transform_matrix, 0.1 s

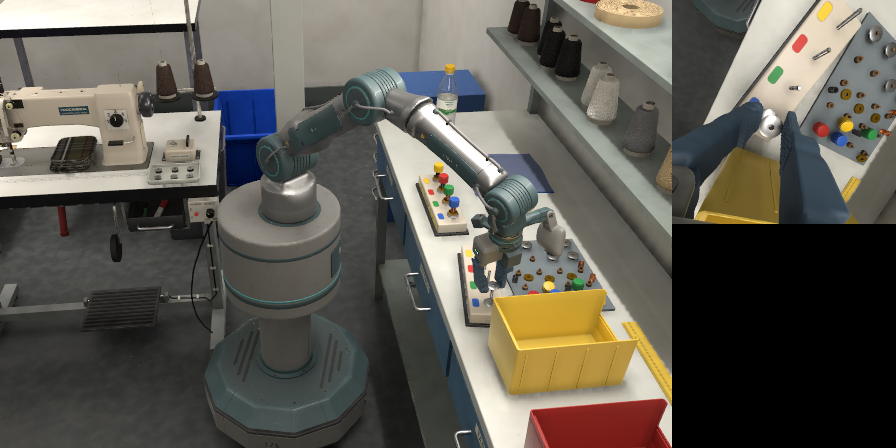R 557 -383 91, 4 25 -97, 90 42 15, 28. Camera 357 -1580 1025, -10 82 -56, 99 12 0
matrix: -0.444 0.895 0.042 0.557 0.872 0.421 0.249 -0.383 0.205 0.147 -0.968 0.091; gripper: 0.028

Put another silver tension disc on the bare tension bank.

matrix: -0.444 0.895 0.043 0.557 0.873 0.421 0.248 -0.383 0.204 0.148 -0.968 0.087; gripper: 0.023
